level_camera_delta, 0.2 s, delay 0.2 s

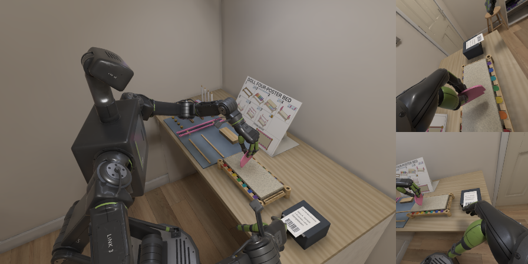R 134 659 446, -32 66 68, 94 18 28, 96, tips 15 -12 123, 21 106 124, 4 106 125, -13 107 122, -28 104 102. L 168 697 819, 5 100 -3, -77 5 64, 0, tips 16 -38 124, 24 -52 126, 7 -53 125, -10 -43 56, -22 -42 51. Base. Camera 839, -4 57 82, 100 7 0

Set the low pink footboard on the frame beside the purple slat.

R500500500 L546493411500524500500t502483494i498508497m499507496r500501500l500500500 B500500500
